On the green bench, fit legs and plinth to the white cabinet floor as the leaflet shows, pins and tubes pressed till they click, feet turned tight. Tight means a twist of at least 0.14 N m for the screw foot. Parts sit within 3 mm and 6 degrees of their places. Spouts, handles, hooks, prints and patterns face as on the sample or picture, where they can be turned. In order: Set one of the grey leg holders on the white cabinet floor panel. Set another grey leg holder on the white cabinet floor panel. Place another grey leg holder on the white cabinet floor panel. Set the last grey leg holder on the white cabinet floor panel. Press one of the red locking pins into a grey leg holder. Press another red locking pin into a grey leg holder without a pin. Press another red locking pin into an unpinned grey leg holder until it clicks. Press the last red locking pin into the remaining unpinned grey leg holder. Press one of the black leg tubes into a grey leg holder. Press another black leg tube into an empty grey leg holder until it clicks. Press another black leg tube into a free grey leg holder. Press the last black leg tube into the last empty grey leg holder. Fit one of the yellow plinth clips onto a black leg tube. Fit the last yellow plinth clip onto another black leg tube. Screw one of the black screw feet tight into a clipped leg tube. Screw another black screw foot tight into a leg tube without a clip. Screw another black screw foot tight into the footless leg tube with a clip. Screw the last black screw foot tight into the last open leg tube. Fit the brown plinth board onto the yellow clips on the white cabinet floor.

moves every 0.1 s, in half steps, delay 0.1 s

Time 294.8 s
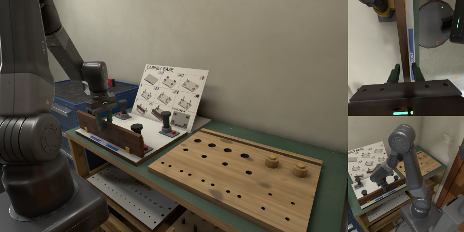C522 R426593449500600500436500423033e409457402

R501496498
R501478498
R500456500500498500533
R503436502500490500500
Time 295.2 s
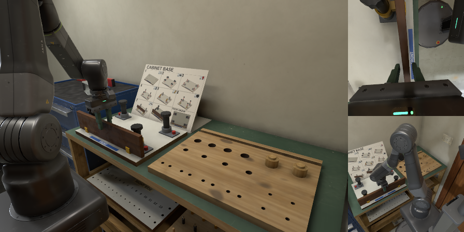C522 R426590449500600500436500423033e409456399

R508426506500478500500
R512436514500456500500
R518450520500436500500
R521462525500428500500
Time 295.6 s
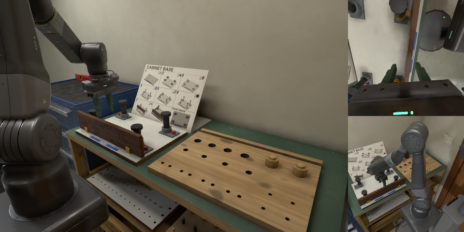C522 R428576451500600500457500410062e409453388

R521466525500428500500
R523468524498428499500
R523468524500428500500
R521468525500428500500
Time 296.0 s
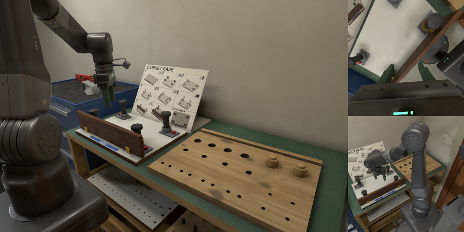C522 R432568457500600500511500401066e410453387

R521468522500428500500
R521470522500430500500
R519472521501434498500
R514476518501448498500
